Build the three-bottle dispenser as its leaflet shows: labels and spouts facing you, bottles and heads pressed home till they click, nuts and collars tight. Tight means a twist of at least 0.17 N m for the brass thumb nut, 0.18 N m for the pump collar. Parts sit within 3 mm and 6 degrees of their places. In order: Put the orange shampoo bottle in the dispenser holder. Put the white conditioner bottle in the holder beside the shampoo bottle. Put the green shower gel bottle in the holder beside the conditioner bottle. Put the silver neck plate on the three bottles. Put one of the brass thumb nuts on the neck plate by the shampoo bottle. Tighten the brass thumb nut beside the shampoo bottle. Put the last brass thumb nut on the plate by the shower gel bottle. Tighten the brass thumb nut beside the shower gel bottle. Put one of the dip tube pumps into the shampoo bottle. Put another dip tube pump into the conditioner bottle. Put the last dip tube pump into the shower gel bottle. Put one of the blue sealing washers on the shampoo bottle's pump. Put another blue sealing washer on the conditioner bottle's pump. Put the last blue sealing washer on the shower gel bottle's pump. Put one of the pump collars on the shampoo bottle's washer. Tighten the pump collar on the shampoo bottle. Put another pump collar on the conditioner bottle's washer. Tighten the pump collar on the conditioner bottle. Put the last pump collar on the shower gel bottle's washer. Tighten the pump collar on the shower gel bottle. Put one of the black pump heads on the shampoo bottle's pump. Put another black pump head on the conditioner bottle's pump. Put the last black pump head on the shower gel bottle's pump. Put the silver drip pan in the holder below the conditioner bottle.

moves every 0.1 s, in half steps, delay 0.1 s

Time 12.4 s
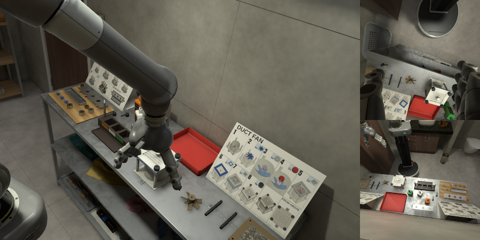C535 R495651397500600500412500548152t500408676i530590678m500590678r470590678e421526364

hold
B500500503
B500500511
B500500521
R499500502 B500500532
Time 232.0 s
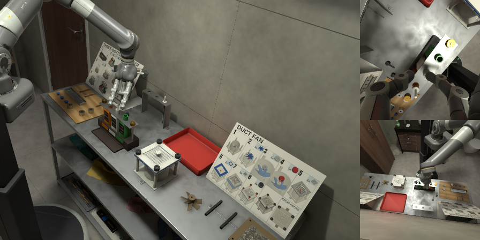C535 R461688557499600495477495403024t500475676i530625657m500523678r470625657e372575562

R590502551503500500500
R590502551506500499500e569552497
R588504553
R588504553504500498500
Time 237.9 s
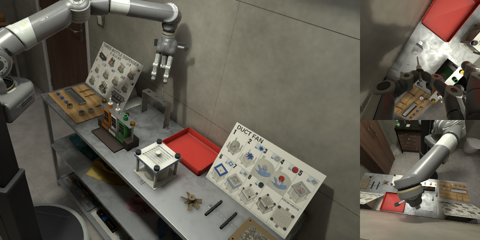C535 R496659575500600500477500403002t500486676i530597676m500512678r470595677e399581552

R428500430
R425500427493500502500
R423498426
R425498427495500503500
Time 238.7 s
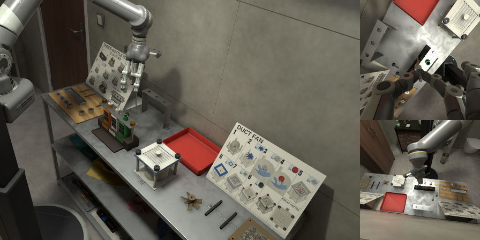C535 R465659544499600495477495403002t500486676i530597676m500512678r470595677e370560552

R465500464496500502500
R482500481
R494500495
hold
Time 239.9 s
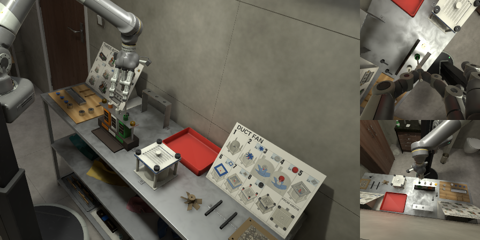C535 R458668537498600493477493403002t500486676i530597676m500512678r470595677e370562554

R500576500
R500576500
R500564500
R500548500
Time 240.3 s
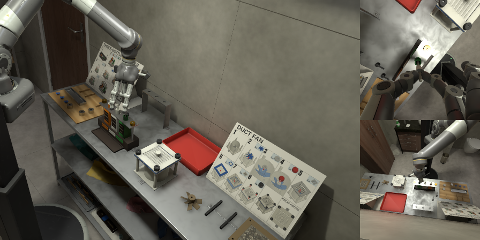C535 R458685537497600493477492403002t500486676i530597676m500512678r470595677e374570558

R498528499
hold
R500500500
hold
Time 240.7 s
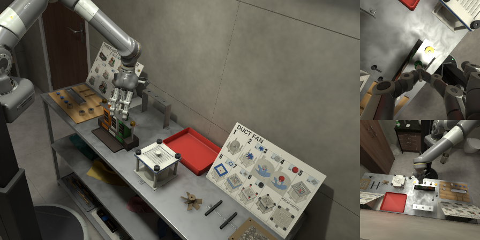C535 R458690537498600493477493403002t500486676i530597676m500512678r470595677e375572559

hold
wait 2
R500504500
R500508500
R500512500
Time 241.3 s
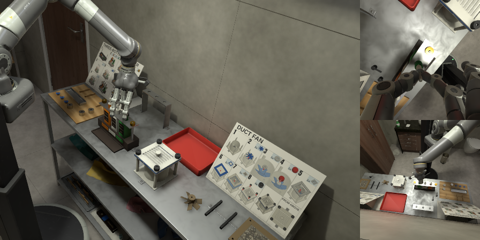C535 R458690537498600493477493403002t500486676i530597676m500512678r470595677e376572559

R500512500
R500510500
R500510500
R500512500
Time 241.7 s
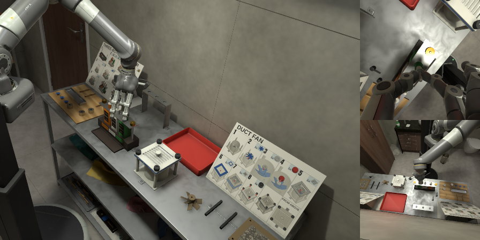C535 R458693537498600493477493403002t500486676i530597676m500512678r470595677e377574560

R500512500
R500510500
R500510500
R498510499
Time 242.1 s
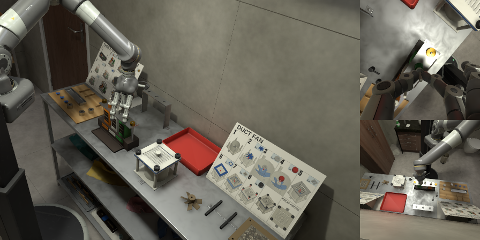C535 R458695537498600493477493403002t500486676i530597676m500512678r470595677e377575560

R500510500
R500510500
R500510500
R500508500
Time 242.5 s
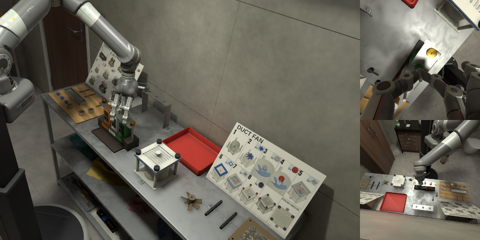C535 R458698537498600493477493403002t500486676i530597676m500512678r470595677e378577561

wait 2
Rt500505498m500490496
Rt500501500m500498500
Rt500499500m500501500
Rt500497500m500502500
Rt500496500m500503500
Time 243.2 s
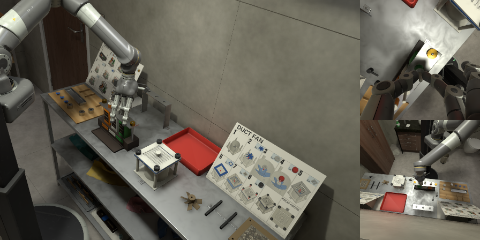C535 R458698537498600493477493403006t500485676i530597676m500514679r470595677e378577561

Rt500493500i500505497m500506500r500505497
Rt500491500i500515491m500509500r500517491
Rt500493500i500516490m500507500r500517491
Ri500516489r500516490
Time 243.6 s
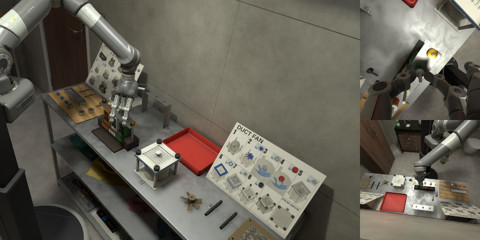C535 R458699537498600493477493403021t500477676i530609669m500522679r470609670e378577561

Ri500514489r500511492
Ri500511492r500508494
R499498502i500507494r500509492
Ri500503497
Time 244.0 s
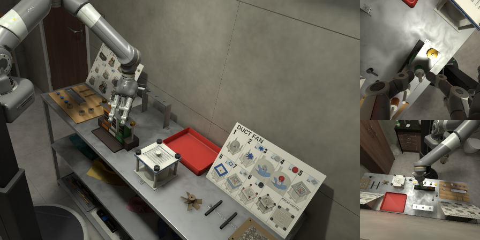C535 R458698537498600493477493403024t500475676i530623658m500523679r470620661e378577561

hold
Ri500505496r500505496
Ri500505496
R500496500
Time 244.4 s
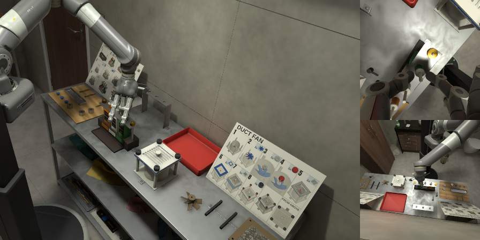C535 R458698537498600493477493403024t500475676i530622659m500523679r470621660e378577561

R500486500r500504496
R498474499
R498466499
R501468498r500504496
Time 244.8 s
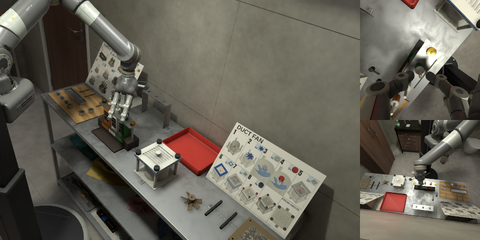C535 R458693537498600493477493403024t500475676i530624657m500523679r470622660e376574560

R501482498
hold
hold
Rr500504496
Rt500493503m500506502
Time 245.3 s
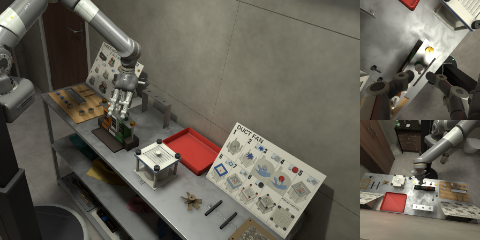C535 R458691537498600493477493403025t500475676i530625657m500523679r470622659e376572559

Rt500474507m500526505
Rt500453506m500547504
Rt500439497m500552499
Rt500454494m500544494
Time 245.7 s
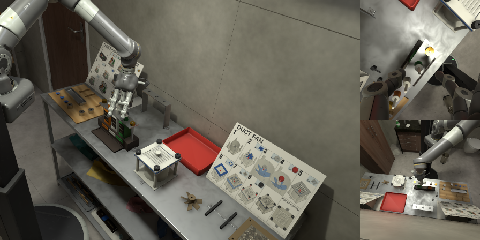C535 R458691537498600493477493403105t500436683i530625657m500565684r470622659e376572559

Rt500473493m500526494
Rt500486495
hold
R499500502t500499499m500498500r500503497
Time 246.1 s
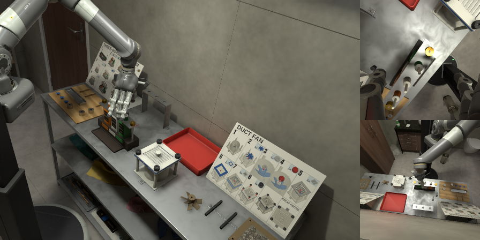C535 R458691537498600493477493403152t500408676i530625657m500590678r470622659e376572559

R486500512t500510500m500489500
R470500525500498500500t500512500m500488500
R449498541t500510499m500490499r500503497
R432498553500496500500t500508499m500490499
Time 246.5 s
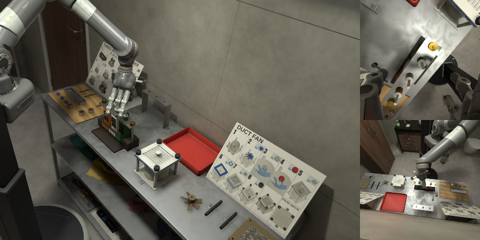C535 R450691544498600493478493403133t500420676i530625657m500576678r470621660e369571560

R421500560t500507499m500489499
R419500563503496500500t500507500m500488500e418494509
R418502565503496500500t500507499m500487500e418496506
R418504565502496501500t500507500m500487501
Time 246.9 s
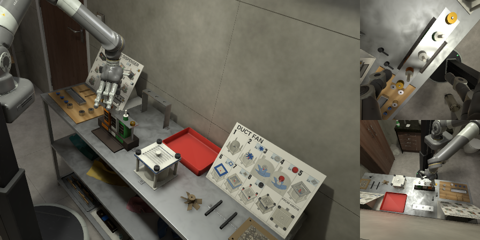C535 R434691556499600494481494402113t500427676i530625657m500564678r470621661e351569562

R418508565502496501500t500508499m500487500
R418512565502496501500t500508500m500488500
R419516563502496501500t500509500m500488496
R420520564502496501500t500509500m500488490
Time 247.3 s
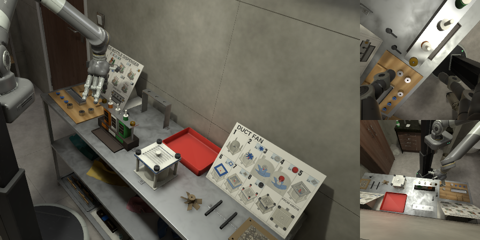C535 R416693571499600495484495401090t500435676i530625657m500548677r470621661e335570562

R420524564502494501500t500510500m500487484
R422528563t500510500m500488486
R423534561503496500500t500510500m500489491
R423538561503496500500t500511496m500490497
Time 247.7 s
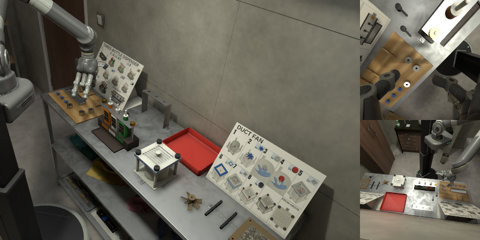C535 R396701587499600496488496401060t500447676i530625657m500531660r470621661e322575562

R424540560503496500500t500512490m500494499
R425544558502496501500t500512486m500495500
R427544559502496501500t500512485
R427546559503496500500t500511490
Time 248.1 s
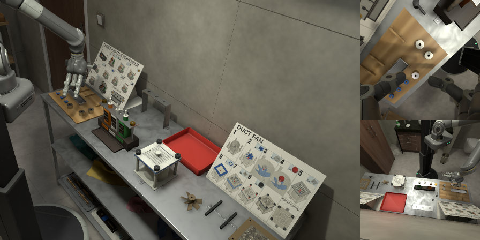C535 R382709598499600497490497401040t500462663i530625657m500525660r470621661e312583562

R427546557503494500500t500508495
R424546557t500506499
R427544559503496500500t500505501e458550497
R427546559503496500500t500499500m500498499
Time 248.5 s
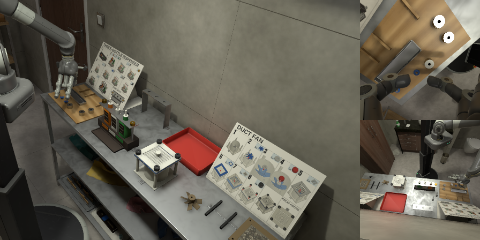C535 R365720611500600497493497400031t500470658i530625657m500524660r470621661e303593562

R425546558504496501500t500500499i500498502m500495498r500502498
R428544558504496501500t500501500i500500499m500499500r500504496
R433542554503496500500t500504499i500499501m500497499r500503497
R436540551503496500500t500503501i500501499m500503501r500505496
